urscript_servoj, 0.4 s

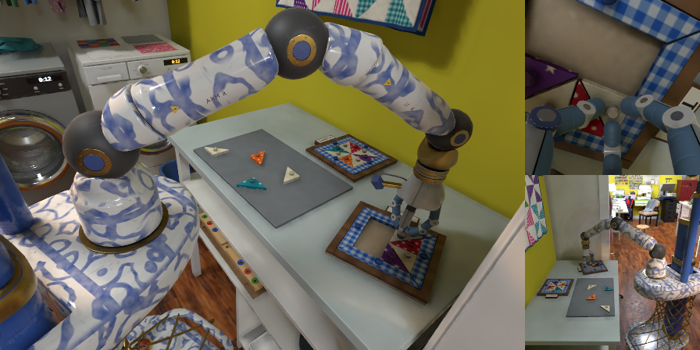R joints 48 56 -4 65 3 59 -43, 441 -456 32, 0 0 -100, 99 -15 -1, 19, tips 0 -17 146, 16 9 146, -15 8 146. Torso joints 505. Base. Camera -168 -445 520, 70 43 -57, 55 -83 4
servoj([0.8407, 0.9841, -0.0630, 1.1367, 0.0597, 1.0283, -0.7578])
rq_move(222)
set_thumb([0.000, -0.017, 0.146])
set_index([0.016, 0.009, 0.146])
set_middle([-0.015, 0.008, 0.146])
set_torso([0.505])
set_base([0.000, 0.000, 0.0000])

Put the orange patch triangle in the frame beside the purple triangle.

servoj([0.8144, 0.8546, -0.0611, 1.2732, 0.0583, 0.9759, -0.7449])
rq_move(219)
set_middle([-0.015, 0.009, 0.146])
set_base([0.000, 0.000, -0.0001])
